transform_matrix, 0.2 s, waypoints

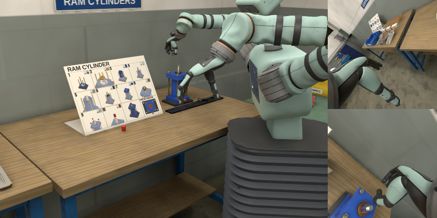R 460 -480 250, -1 0 -100, 64 -77 0, 12, tips 14 22 90, 14 57 91, 5 36 62. L 328 436 309, 0 0 -100, -94 -35 0, 81, tips 13 10 103, 18 -89 104, 3 -90 105. Base. Camera 346 1295 576, 8 -94 -33, -100 -9 1
right matrix: 0.768 0.641 -0.007 0.460 0.641 -0.768 -0.002 -0.480 -0.007 -0.003 -1.000 0.250; gripper: 0.012; thumb: 0.014 0.022 0.090; index: 0.014 0.057 0.091; middle: 0.005 0.036 0.062
left matrix: 0.347 -0.938 0.002 0.328 -0.938 -0.347 0.001 0.436 -0.001 -0.002 -1.000 0.309; gripper: 0.081; thumb: 0.013 0.010 0.103; index: 0.018 -0.089 0.104; middle: 0.003 -0.090 0.105
base: 0.000 0.000 0.000

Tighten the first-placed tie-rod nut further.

right matrix: 0.539 0.842 0.000 0.467 0.842 -0.539 0.006 -0.475 0.005 -0.003 -1.000 0.243
left matrix: 0.347 -0.938 0.002 0.328 -0.938 -0.347 0.003 0.436 -0.002 -0.003 -1.000 0.308
